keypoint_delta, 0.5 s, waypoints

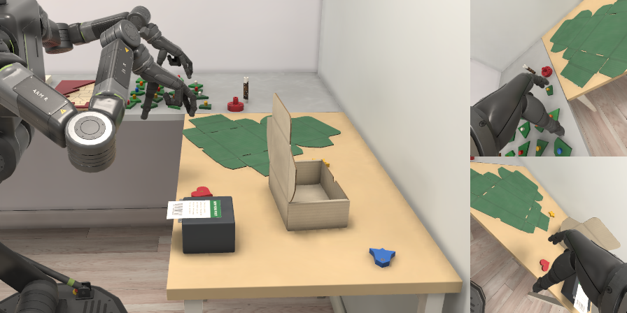R -167 456 1313, 0 100 0, 95 0 30, 96, tips 15 -12 123, 23 106 124, 6 106 125, -10 40 66, -22 39 60. L -217 513 1875, 0 100 0, -99 0 -13, 96, tips 15 12 123, 23 -106 124, 6 -106 125, -10 -40 66, -21 -39 60. Base. Camera 1455, 0 40 92, 100 -1 0

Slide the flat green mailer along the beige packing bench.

R501500500t500500500i500500500m500500500r500500500l501500500 L501500500t500500500i500500500m500500500r500500500l500500500 B563611473
